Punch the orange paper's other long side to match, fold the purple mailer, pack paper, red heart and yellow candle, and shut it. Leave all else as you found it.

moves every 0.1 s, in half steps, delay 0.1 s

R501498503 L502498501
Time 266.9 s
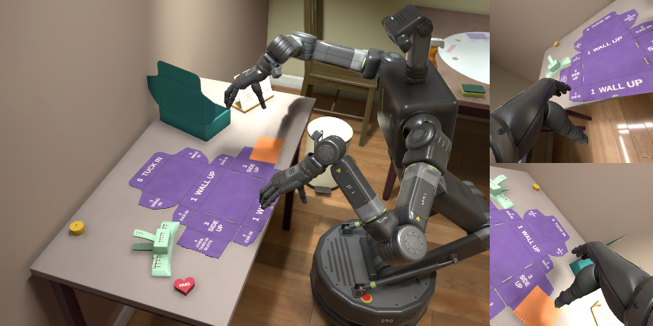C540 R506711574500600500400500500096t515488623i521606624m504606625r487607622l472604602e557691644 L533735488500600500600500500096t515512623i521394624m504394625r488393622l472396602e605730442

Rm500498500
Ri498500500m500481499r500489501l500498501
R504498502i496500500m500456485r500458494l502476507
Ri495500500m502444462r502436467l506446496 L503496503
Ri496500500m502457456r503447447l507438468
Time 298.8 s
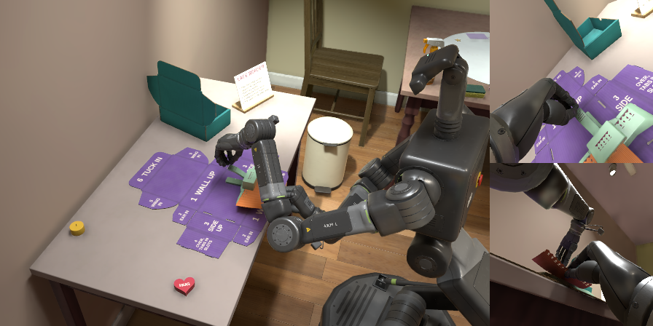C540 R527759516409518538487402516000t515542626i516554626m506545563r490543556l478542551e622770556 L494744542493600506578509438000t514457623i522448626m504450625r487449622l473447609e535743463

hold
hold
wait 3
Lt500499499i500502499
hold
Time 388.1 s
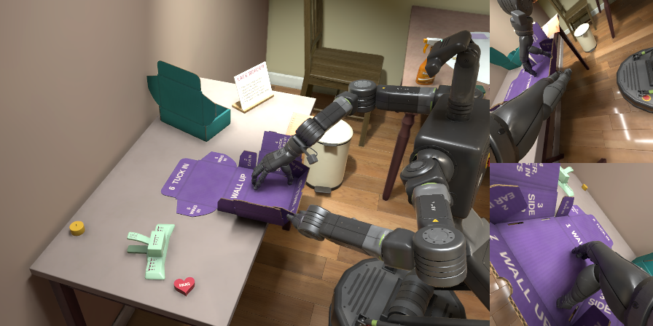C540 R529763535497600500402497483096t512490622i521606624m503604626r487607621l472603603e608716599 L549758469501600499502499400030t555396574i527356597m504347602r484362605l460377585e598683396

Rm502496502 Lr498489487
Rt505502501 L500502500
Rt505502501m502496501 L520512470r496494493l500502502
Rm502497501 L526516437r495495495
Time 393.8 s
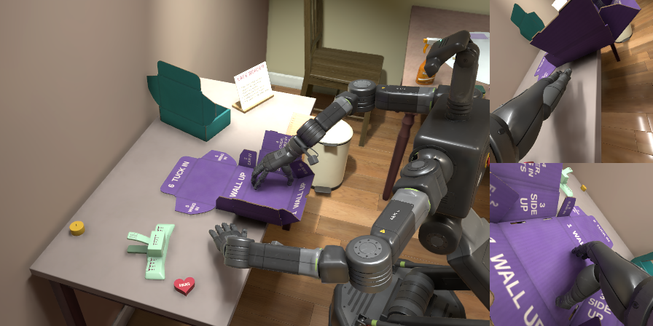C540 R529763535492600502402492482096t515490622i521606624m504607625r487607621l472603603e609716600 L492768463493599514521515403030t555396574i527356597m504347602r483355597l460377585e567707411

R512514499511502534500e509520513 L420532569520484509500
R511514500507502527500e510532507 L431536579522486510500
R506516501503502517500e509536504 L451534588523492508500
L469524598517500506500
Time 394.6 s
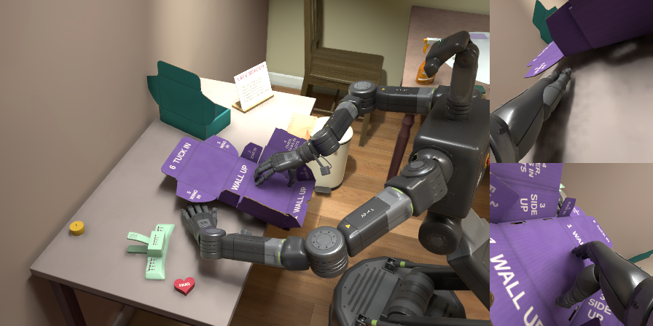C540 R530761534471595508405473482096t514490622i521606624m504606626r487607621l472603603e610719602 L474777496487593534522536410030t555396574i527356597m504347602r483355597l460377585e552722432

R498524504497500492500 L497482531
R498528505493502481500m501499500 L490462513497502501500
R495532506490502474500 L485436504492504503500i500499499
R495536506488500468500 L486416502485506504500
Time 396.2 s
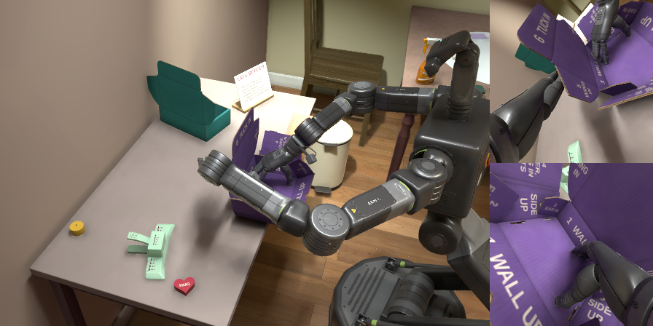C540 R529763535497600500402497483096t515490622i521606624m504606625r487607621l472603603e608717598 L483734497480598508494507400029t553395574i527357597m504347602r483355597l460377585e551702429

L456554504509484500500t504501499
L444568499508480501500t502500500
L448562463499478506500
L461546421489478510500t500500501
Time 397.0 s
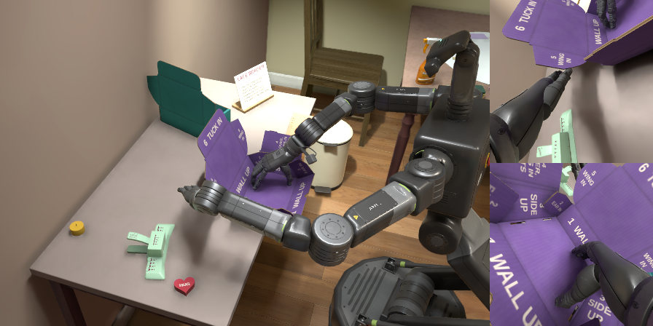C540 R529763535497600500402497483096t515489622i521606624m504606625r487607621l472603603e608717598 L470750476475597499518503402030t557397574i527357597m504347602r483355597l460377585e555706424

Rm501500501 L501502470t497499500
Lt494498500
L500500500t498499500
Lt501500500
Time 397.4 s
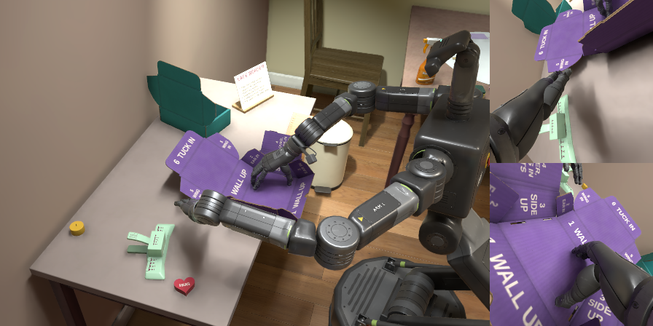C540 R529763535497600500401497483096t515490622i521606624m504606625r487607621l472603603e608716598 L471750470477597495520500402029t554395574i527357597m504347602r483355597l460377585e556705423

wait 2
Rm501500501 Lt501500500
hold
Lt501500500
Lt499500500
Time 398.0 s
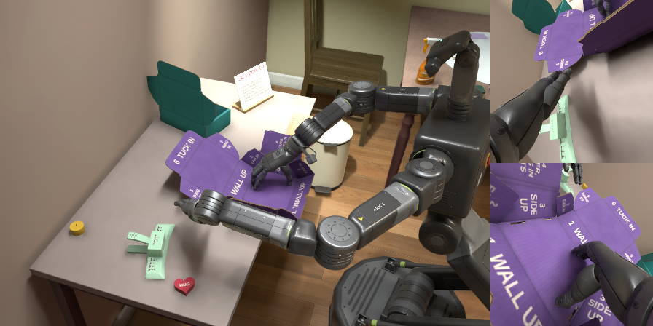C540 R529763535497600500401497483096t515490622i521606624m504606625r487607621l472603603e608716598 L470750470476597495520500402030t557397574i527357597m504347602r483355597l460377585e555705423

hold
hold
hold
Rm501501501
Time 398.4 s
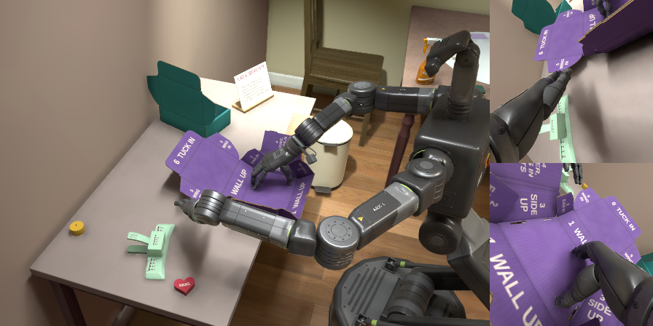C540 R529763535497600500401497483096t515490622i521606624m504606625r487607621l472603603e608716598 L470750470476597495520500402030t556396574i527357597m504347602r483355597l460377585e555705423

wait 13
Lt512509506i499505507m500503503r500501501
Lt523535523i497515516m500512511r501507507l501501502
Lt512566540i495530523m500526518r502517515l503504505
Lt476588545i496531520m500538519r504525518l507510511
Lt445584530i497522512m500534512r504529517l510518516
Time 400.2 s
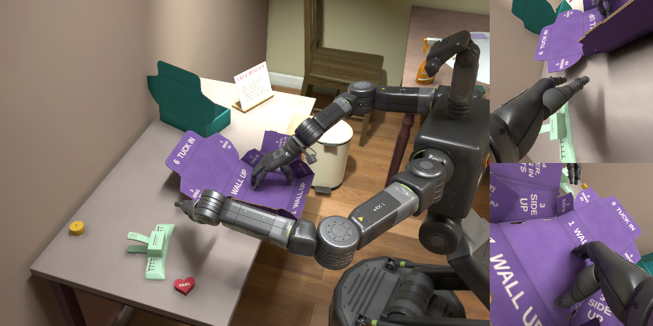C540 R529763535497600500401497483096t515490622i521606624m504606625r487607621l472603603e608716598 L470750470476597495520500402061t571454612i522385620m504372620r485371611l464381590e555705423

Lt446557512i499509504m500522506l508514512
Lt470530499r501513505l505508506
Ll502503502
Lt494504499
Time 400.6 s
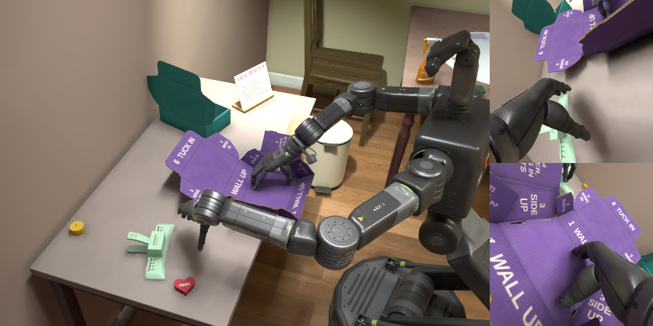C540 R529763535497600500401497483096t515490622i521606624m504606625r487607621l472603603e608716598 L470750470476597495520500402096t521511624i521395624m504393626r487392621l471395602e555705423

Rm501502500 L500498504498502499500
L508490512498508495500
L515480524497516492500
L524468535496526485500
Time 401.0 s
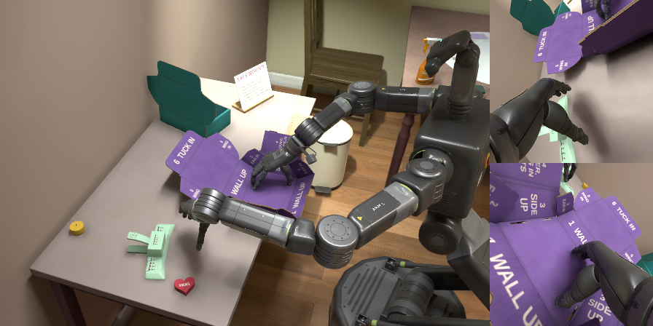C540 R529763535498600500401498483096t515490622i521606624m504607625r487607621l472603603e608716598 L472749472479598495516499401096t515512623i521394624m504394626r487393621l472396602e554705424

Rm501501501 L530462544493532481500
L534458551492536479500
L536460556492538483500
L542466563492538488500
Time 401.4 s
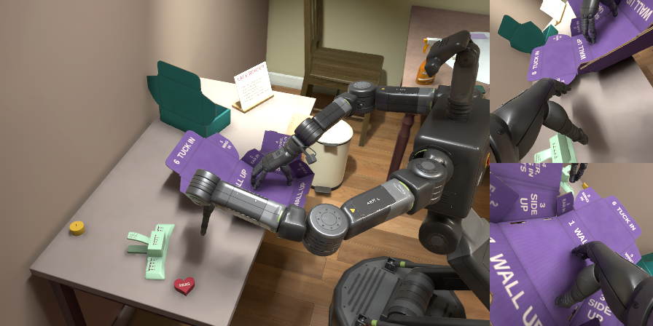C540 R529763535498600500401498483096t515490622i521606624m504607625r487607621l472603603e608716598 L478741481489599495493494400096t515512623i521394624m504394626r487393621l472396602e549702433

L548476572493540492500
Rm501501502 L554484584494540499500e488490527
L557492587496540505500
L557502587495540506500
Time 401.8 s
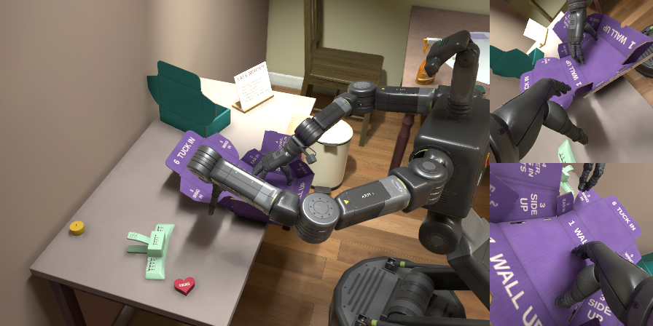C540 R529763535497600500401497483096t515490622i521606624m504606625r487607621l472603603e608716598 L488738496489599493467490406096t515512623i521394624m504394626r487393621l472396602e546701439

L549518575495534506500
L530542549497522503500
L513558524
L502560505
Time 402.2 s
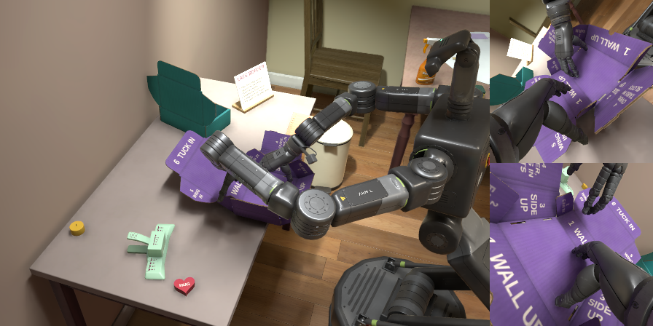C540 R529763535497600500402497483096t515490622i521606624m504606626r487607621l472603603e608716598 L494744506485599493453486413096t515512623i521394624m504394626r487393621l472396602e544703442

L501548503502500501500
L500526500
Rm500502500
hold
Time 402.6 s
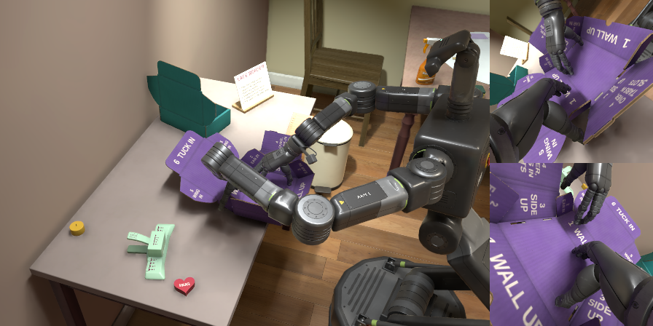C540 R529763535497600500402497483096t515490622i521606624m504606626r487607621l472603603e608716598 L494751506484599493453487413096t515512623i521394624m504394626r487393621l472396602e545706441

hold
hold
Rm501502501
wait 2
Lt501492501i500501500m500491498
Lt502487502i501503501m500484495
Lt504475504i501516504m500484495
Lt504466502i503516503m500484493
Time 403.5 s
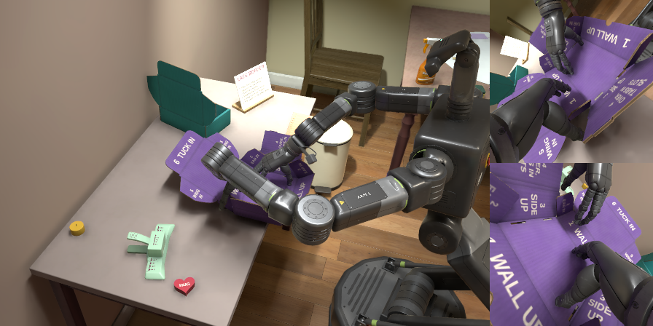C540 R529763535497600500402497483096t515490622i521606624m504606625r487607621l472603603e608716598 L494750506485599493453487413096t517502625i522397625m504383623r487393621l472396602e545706441

Lt503467500i502516503m500485492
Lt503468496i501516501m500485492
Lt502479496i499516500m500489493
Li499516500m500492496
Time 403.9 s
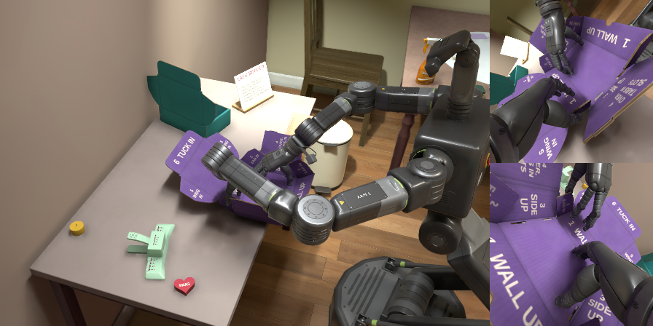C540 R529763535497600500402497483096t515490622i521606624m504606625r487607621l472603603e608716598 L494750506485599493453487413058t521464625i524418629m504364614r487393621l472396602e545706441

Li499516498m500494496
Li499516497m500495497
Li498516496m500495497
Li498515495
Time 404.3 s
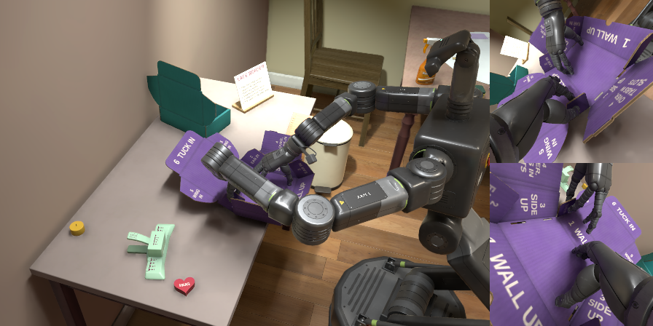C540 R529763535497600500402497483096t515490622i521606624m504606625r487607621l472603603e608716598 L494751506485599493453487413044t521456623i522439626m504356609r487393621l472396602e545706441

Lt500498499i498515495m500496498
Lt499497498i499515494m500496497
Lt498497498i499515493m500496496
Lt497495498m500497497
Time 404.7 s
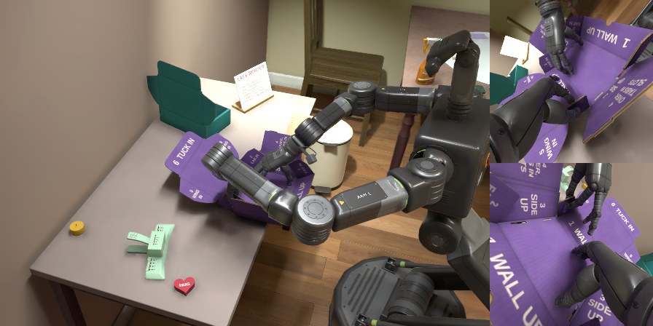C540 R529763535497600500402497483096t515490622i521606624m504606625r487607621l472603603e608716598 L494751506485599493453487413047t521461624i521447624m504350606r487393621l472396602e545706441

Lt497491496
Lt497488495
Rm502502500 L509496500498500504500
L521494498495502511500e509488475
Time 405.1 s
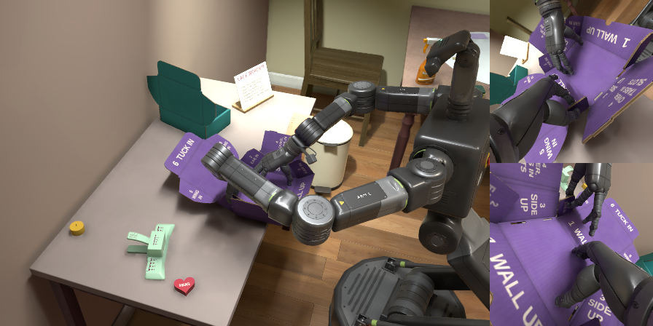C540 R529763535497600500402497483096t515490622i521606624m504606625r487607621l472603603e608716598 L494751506484599493453487413048t519461623i520448624m504348603r487393621l472396602e545706441

L533496495492504518500
Rm501502501 L543498493488504525500
L547504493488504527500
L550512492487506529500
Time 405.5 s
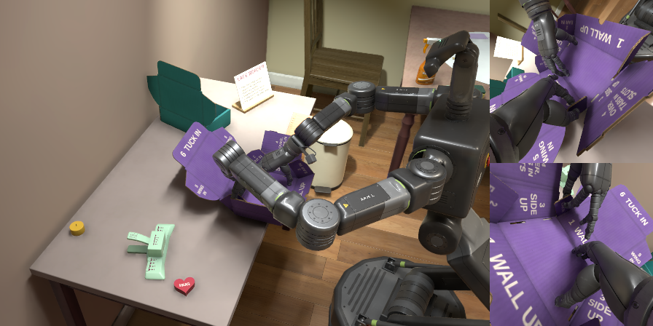C540 R529763535498600500401497483096t515489622i521606624m505606625r487607621l472603603e608717598 L500751505472595488454475415049t519461623i520447624m504348603r487393621l472396602e549704433

L547520493486506526500
L545526494487506525500
L539532496487506518500
Rm499502501 L533534495490506513500
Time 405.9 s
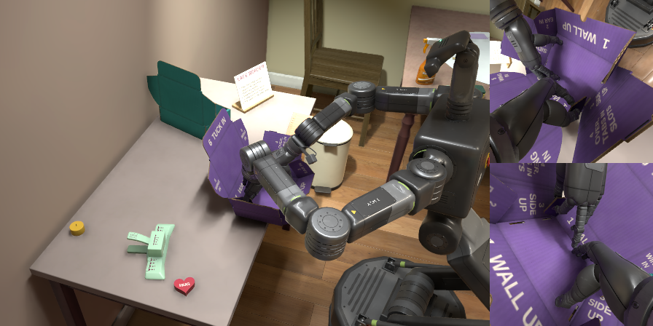C540 R529763535497600500402497483096t515489622i521606624m505606625r487607621l472603603e608717598 L507754503454587482457460419049t519462624i520448623m504348604r487393621l472396602e552704427

L523530497492504507500t498487495i500511495
L514520498
L507512499496500498500
hold
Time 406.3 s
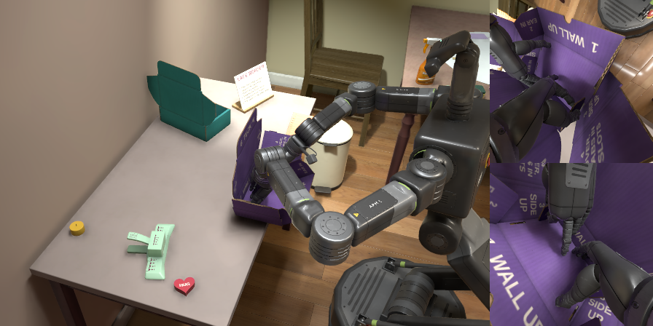C540 R529763535497600500402497483096t514490622i521606624m504607625r487607621l473602603e608717598 L511757503448583480458455421050t519464624i520449623m504348603r487393621l472396602e553705426

Rm500502501l499503498
Rl499504498 Lm502500500
Lm503500500
Rl498505497 Lm504499500
Lm504500501
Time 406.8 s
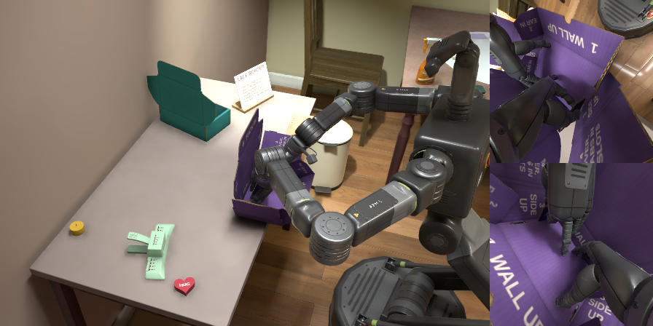C540 R529763535497600500402497483096t514490622i521606624m504607625r487607621l473602603e608717598 L511757503449583480458455421050t519464624i520449623m504348603r487393621l472396602e553705426

Rl498505497
hold
Rm500501501l498506497
hold
Rl498506496
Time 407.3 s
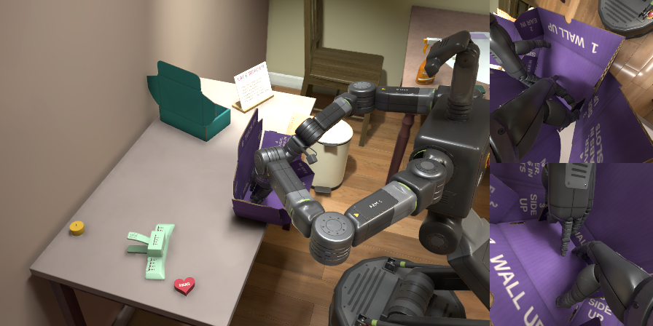C540 R529763535497600500402497483096t514490622i521606624m504607625r487607621l472603603e608717598 L511757503449584480458455421050t519464624i520449623m505348604r487393621l472396602e553705426

hold
Rl498506496
Rl497507496
Rl498506497
Rl497508495
Rm500500501l498505497
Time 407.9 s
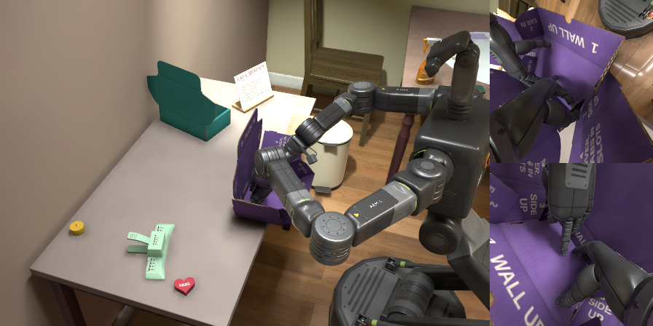C540 R529763535497600500402497483096t514490622i521606624m504607625r487607621l472604602e608717598 L510757503449583480458455421050t519464624i520449623m505348604r487393621l472396602e553705426

hold
Rl498506496
Rl498505497
Rm500499501
Rl497506496
Rl498506496
hold
Rl498504498
Rl498506496
Rl499502499
Rl498504498
Rm500498502l499500500
Rl499501499
Rl500498501
Rl500498502
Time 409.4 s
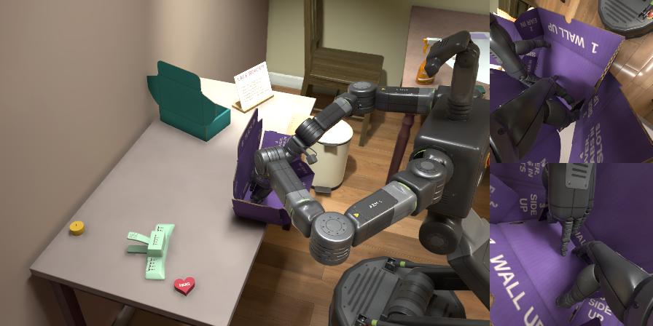C540 R529763534497600500402497483096t514490622i521606624m504606626r487607621l472603602e608717598 L511757503449584480458455421050t519464624i520449623m505348604r487393621l472396602e553705426

Rl499500500
Rl500497501
Rl500499500
Rl500502499
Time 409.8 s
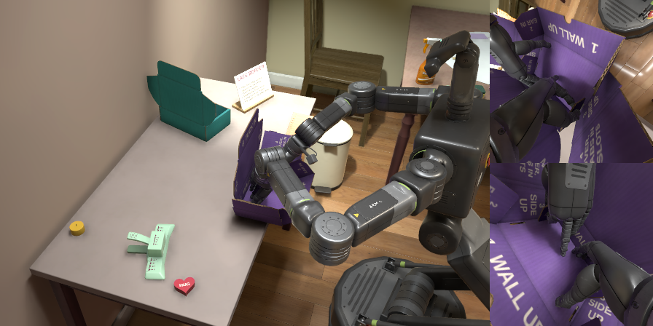C540 R529763535497600500402497482096t514489622i521606624m504606626r487607621l472600604e608717598 L511757503449584480458455421050t519464624i520449623m505348604r487393621l472396602e553705426

Rm500500501l500504499
hold
Rl500503499
hold
hold
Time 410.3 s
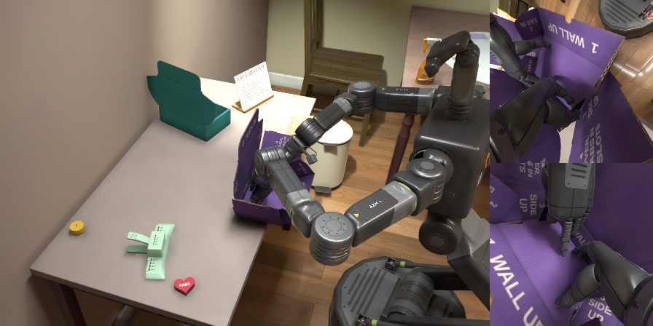C540 R529763535497600500402497483096t514490622i521606624m504606625r487607621l473602603e608717598 L511757503449584480458455421050t519464624i520449623m505348604r487393621l472396602e553705426

Rl499503498
Rl499504498
Rm500500501
Rl499505497
Rl499505497
Rm500499500l499505497
Rl498506496
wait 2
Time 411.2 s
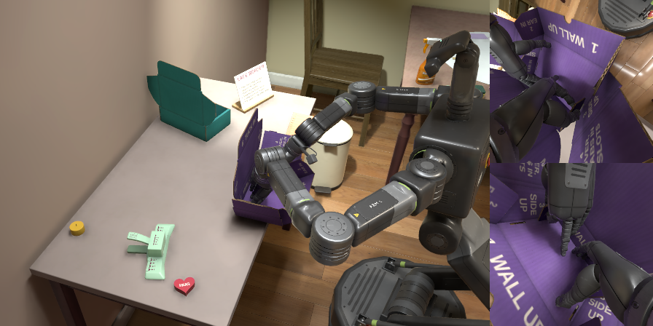C540 R529763535498600500402498483096t514490622i521606624m504607625r487607621l473603603e608717598 L510757503449584480458455421050t519464624i520449623m505348604r487393621l472396602e553705426

Rl498506496
Rl498507496
Rm500498502
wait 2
Rl497507496
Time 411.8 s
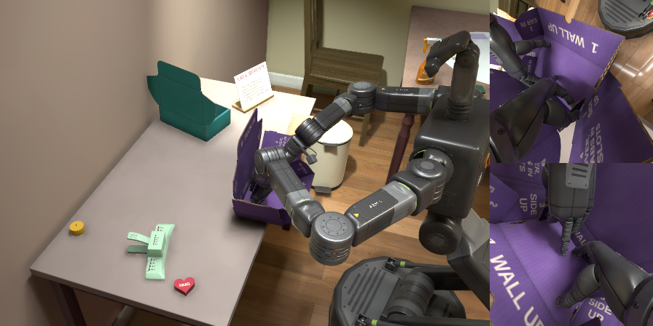C540 R529763535498600500402498483096t514490622i521606624m504607625r487607621l472604603e608717598 L510757503449583480458455421050t519464624i520449623m505348604r487393621l472396602e553705426

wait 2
R504512506m500497502 L504514502493500501500
R506488507e501488507 L504520502487498505500
R508452510499500502500e502470514 L504524502484496506500
R512416512499504506500t500499500m500496501e503438523 L504530502481496507500m499495494
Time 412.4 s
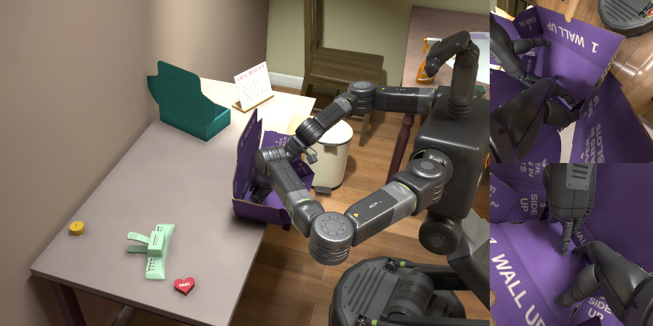C540 R530762535498600500401498483096t518491623i521606624m504606626r487607621l471607600e608715600 L510757503447582478460453421051t519464624i520449623m504346601r487393621l472396602e553705426

R532398517500514515500t497497500m500500499e510422535 L504530500m500495494
R549400518500524520500m500502499l501498501e517428541 L503530499485498504500m502496493
R561406521500530524500l502496503e520444538 Lm508496494
R562410524499534526500e520454533 Lm512502502
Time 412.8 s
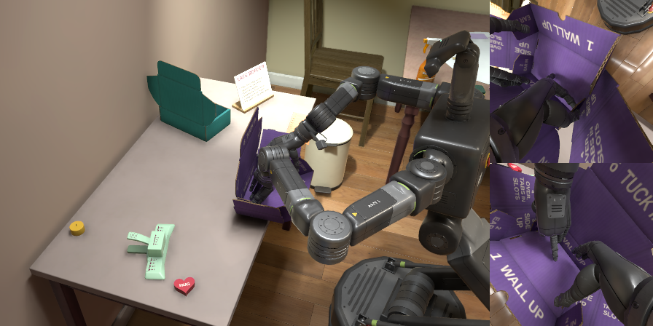C540 R536744538488599500401488493096t516488623i521606624m504606626r487607621l471607600e611702607 L511757503446580476462451422054t519464624i520449623m500340593r487393621l472396602e552705427

R562424541499532526500e527464538 L500524496m513511514
R559442564500530524500e535476549
R555470593503526523500e551492567
R550496608503522521500e561520574
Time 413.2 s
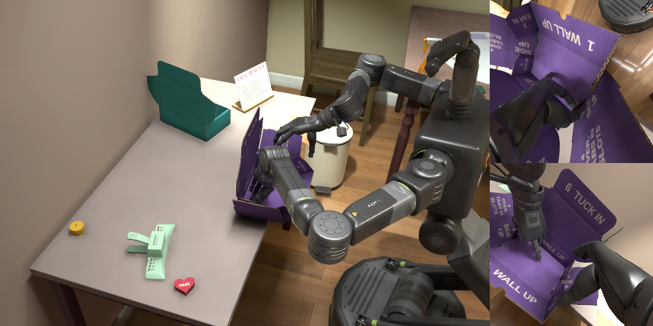C540 R547730547471596504405471513096t516488623i521606624m504606626r487607621l472605602e618696617 L511757504446581476463451421054t520464624i520449623m501340593r487393621l472396602e552705427

R546512617504520520500
R542520616504518520500
R535548593505514518500
R526580558506510516500
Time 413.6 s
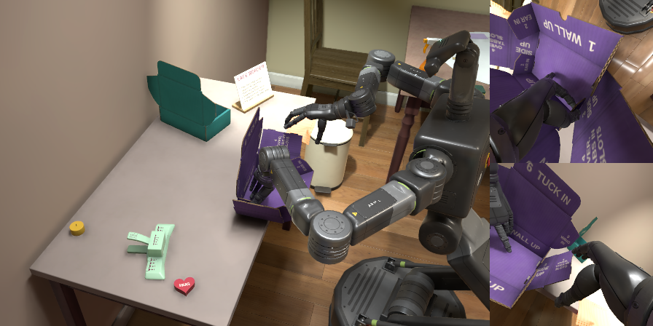C540 R555732568459590511413457524096t515488623i521606624m504606626r487607621l472605602e631704631 L511757504446581476463452421054t520464624i520449623m502341594r487393621l472396602e553705427

R517600510505506513500e514568504
R511594472504502511500e483564479
R507564435e454550455
R505534412501500503500e435540435
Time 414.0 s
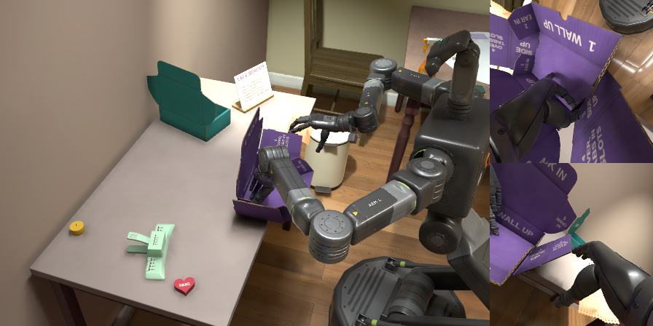C540 R558749569451586515418449525096t515488623i521606624m504606626r487607621l472605602e630716629 L511757504446581476463452421054t520464624i520449623m502341594r487393621l472396602e553705427

R494510401501502503500e424524420
R485504403501504503500e424520411
R476502412500516500500e425520398
R470498425499526497500e435532391
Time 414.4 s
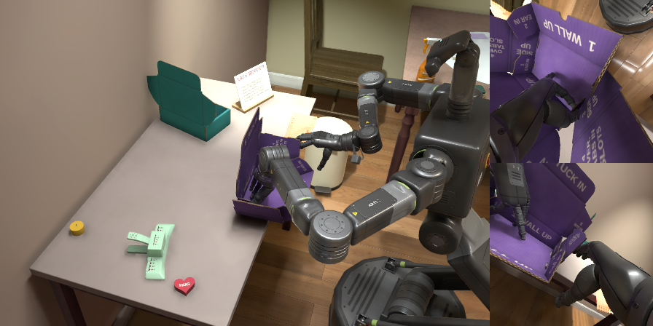C540 R557751552450585516419447527096t515488623i521606624m504606626r487607621l472605602e616720612 L511757504446581476463452421054t520464624i520449623m502341594r487393621l472396602e553705427

R462486454496522494500e458522419
R451476482495510491500i503500500e478502461
R442468507497500492500e492480494 Lm502509511
R440468517i505503500e495474502 Lm504512514
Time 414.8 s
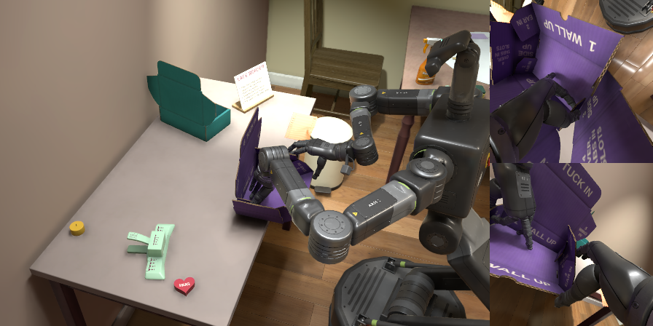C540 R551749544456587521422451539096t514487622i516603625m503606626r487607621l472605602e611722602 L511757504446581476463452421054t520464624i520449623m503341595r487393621l472396602e553705427

R443476518i505503499e498478505 Lm506512514
R451484517i506503500 Lm510512514
R466494513t505504502i506502500 Lm513512514
Rt505505503
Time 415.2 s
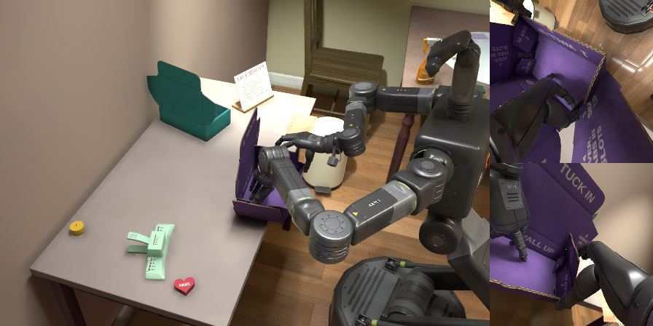C540 R541744547457588520420453538096t512484621i521604625m504606626r487607621l472605602e610719602 L511757504446581476463452421054t520464624i520449623m500342596r487393621l472396602e553705427

Rt506507502
Rt506508503i502502499
Rt506508503
Rt505508504i501503499
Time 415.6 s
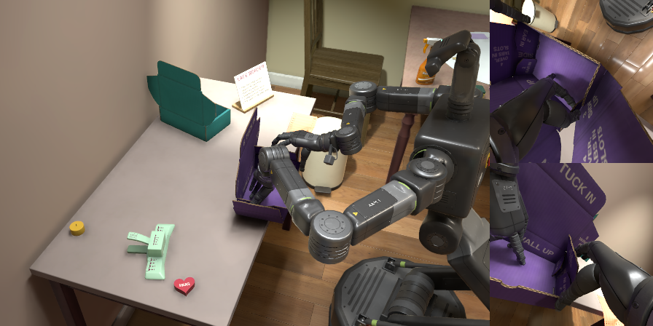C540 R541744547457588520420453538096t514486622i523604625m504606626r487607621l472605602e610719602 L511757504446581477463452421053t520464624i520449623m501342596r487393621l472396602e553705427

Ri500504499
Rt505507502
Ri500503499
Ri500503499
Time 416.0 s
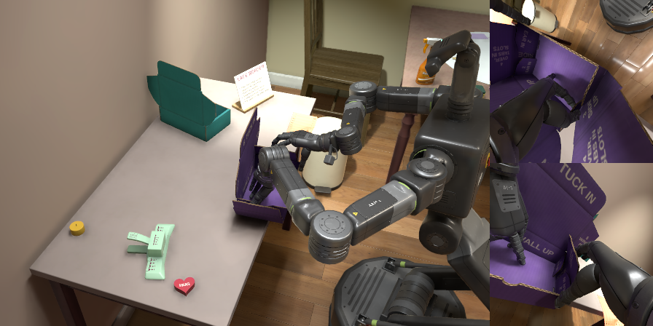C540 R541744547457588520420453538096t515488623i522606624m504606626r487607621l472605602e610719602 L511757504446581477463452421053t520464624i520449623m501342596r487393621l472396602e553705427

hold
Rt504505502
hold
hold
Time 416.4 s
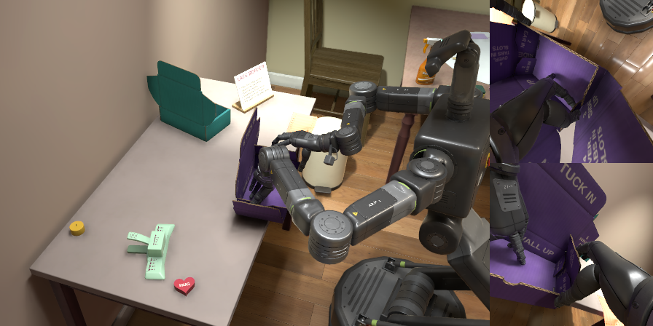C540 R540744547457588520420452537096t516488623i521607624m504606626r487607621l472605602e610719602 L511757504446581477463452421053t520464624i520449623m501342596r487393621l472396602e553705427

Ri501500500
Rt503505501
hold
Rt504510501
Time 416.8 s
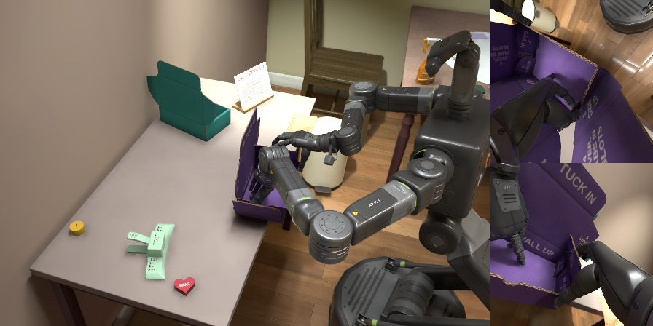C540 R540744547457588520420452537096t516488623i521607624m504606626r487607621l472605602e610719602 L511757504446581477463452421053t520464624i520449623m501342596r487393621l472396602e553705427

Rt505513501
Rt504516501
Rt503519499
Rt503521498
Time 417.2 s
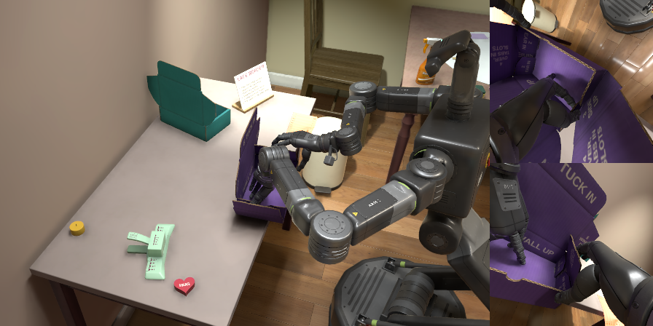C540 R540745547457588520420452537095t518498624i521608623m504606626r487607621l472605602e610719602 L511757504446581476463452420053t520464624i520449623m501342596r487393621l472396602e553705427

Rt502519498
hold
hold
hold
